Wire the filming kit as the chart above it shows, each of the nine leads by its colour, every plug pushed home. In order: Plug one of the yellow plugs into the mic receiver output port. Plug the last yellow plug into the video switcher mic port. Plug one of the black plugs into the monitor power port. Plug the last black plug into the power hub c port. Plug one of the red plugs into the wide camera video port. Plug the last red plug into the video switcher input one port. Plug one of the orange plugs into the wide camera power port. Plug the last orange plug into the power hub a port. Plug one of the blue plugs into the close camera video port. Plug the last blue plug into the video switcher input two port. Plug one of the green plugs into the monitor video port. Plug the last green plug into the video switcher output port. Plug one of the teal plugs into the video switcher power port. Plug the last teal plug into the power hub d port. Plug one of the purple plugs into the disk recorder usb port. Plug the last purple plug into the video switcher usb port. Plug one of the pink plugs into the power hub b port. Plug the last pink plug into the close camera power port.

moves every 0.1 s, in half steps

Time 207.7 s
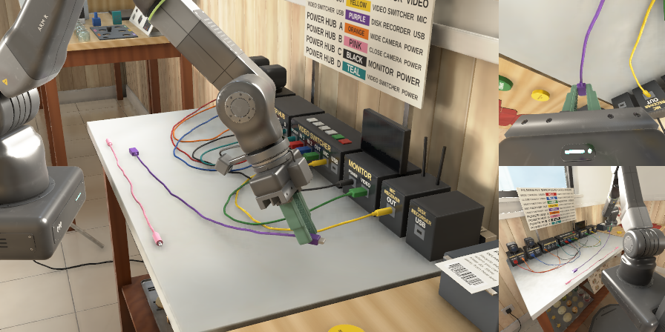C524 R521621451542589484536500593016e443501495

R562496518500462500500
R564494517500464500500
R564496517500464500500
R562496518500462500500
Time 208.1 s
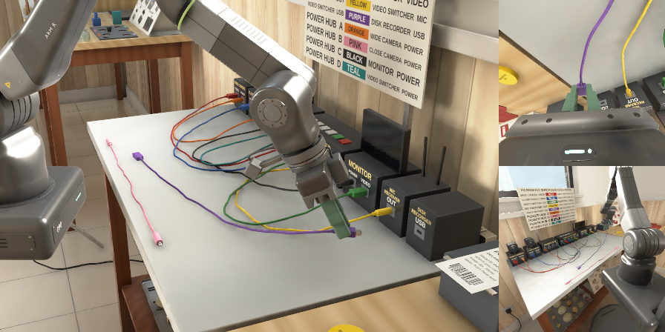C524 R536621455545589496509500600016e449506493

R561496517499462498500
R561500517501464497500
R562504518502464499500
R556514519500466500500
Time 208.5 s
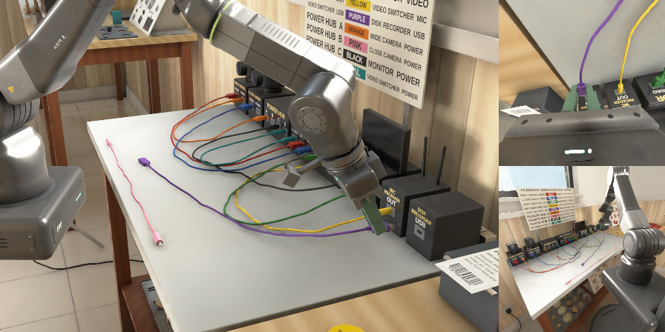C524 R550621459544589509480500598016e457515491

R546524518500472500500
R533526514499480498500
R522520511499486498500
R510510506
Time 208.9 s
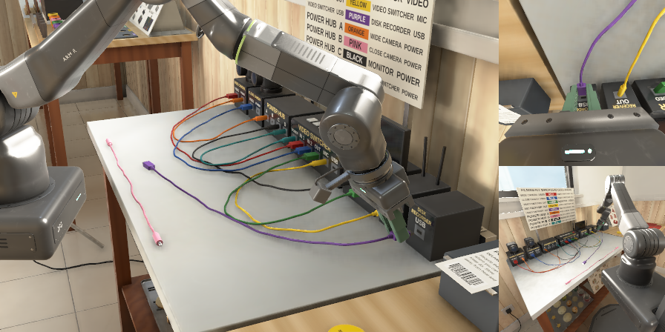C524 R558626462542589516464500593016e464524490

hold
hold
hold
hold
R505496504
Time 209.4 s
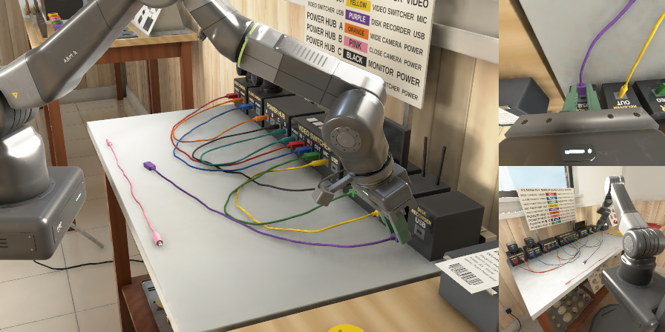C524 R559627462542589516464500593016e464524490

R511496508
R515498510500498500500
R515498507
R515498506
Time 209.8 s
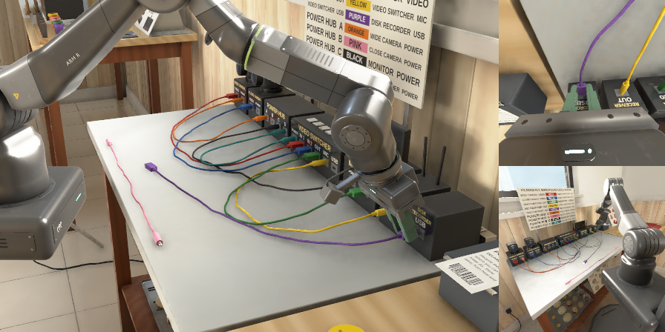C524 R562627464541589517463500593016e466526490

R516496509
R519498510
R521498509
hold
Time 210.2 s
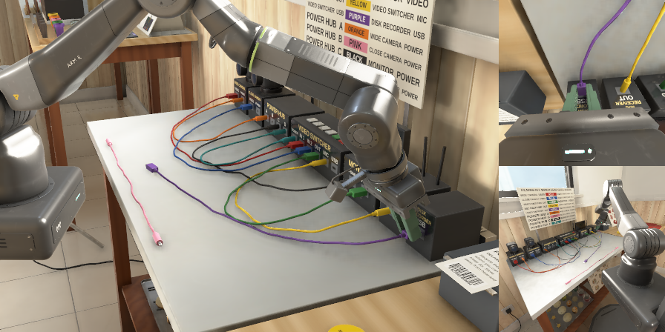C524 R563627464540590517463499593016e467528491

hold
R506498503
R498498501
hold
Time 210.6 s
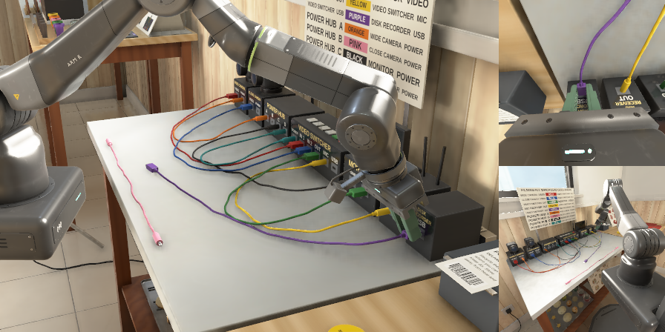C524 R563627464542589517463500593016e467528491

hold
R499496503
hold
R499496503500500500510
R499496503500500500509
hold
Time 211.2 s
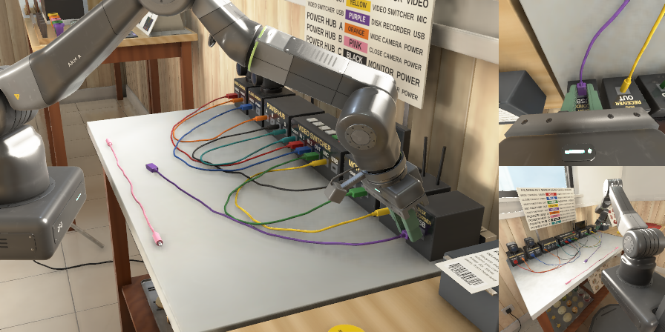C524 R564627464542589517463500593026e467527491

hold
R496496500
R490484499
R483468498
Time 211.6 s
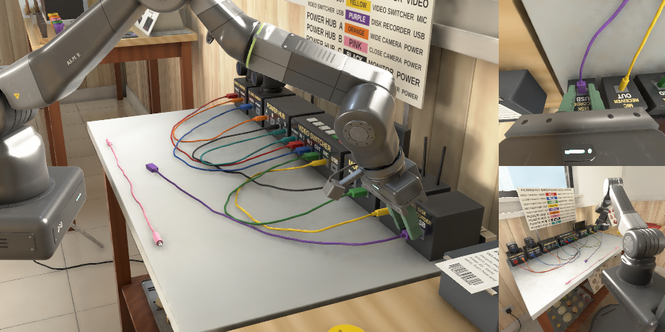C524 R562624464542589517463500593025e466526491

R464458508502494499500
R444458522500486500500
R428472544500476500500
R417490566500466500500
